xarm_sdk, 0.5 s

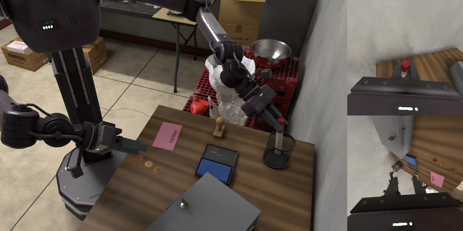R 650 93 192, 18 83 -53, -60 -33 -73, 40. L 704 524 155, 79 37 -48, 42 -91 0, 18. Camera 1149 -20 783, -67 29 -68, 40 92 -1
right.set_servo_cartesian([649.8, 93.3, 191.8, -125.8, 25.8, -29.6])
right.set_gripper_position(307)
left.set_servo_cartesian([703.5, 524.3, 154.7, -179.6, -61.1, 24.8])
left.set_gripper_position(143)

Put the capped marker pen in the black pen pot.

right.set_servo_cartesian([649.8, 92.9, 191.8, -125.8, 25.8, -29.6])
left.set_servo_cartesian([701.6, 523.1, 120.4, -179.7, -62.2, 25.0])
left.set_gripper_position(0)
